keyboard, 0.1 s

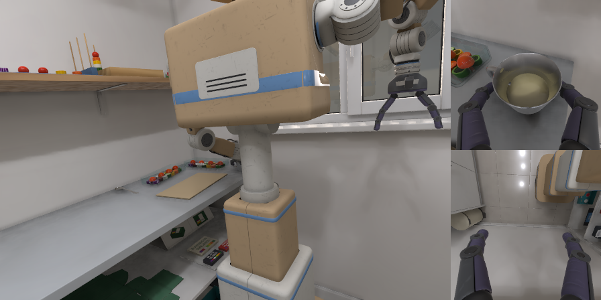R 532 119 718, 0 100 0, -82 0 58, 126, tips 0 -74 146, 0 74 147. L 66 343 1358, 12 50 86, 99 1 -15, 101, tips 0 58 146, 0 -60 147. Base. Camera 381, -2 18 98, 99 12 0

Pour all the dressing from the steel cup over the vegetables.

L> x7 index 0 2 0
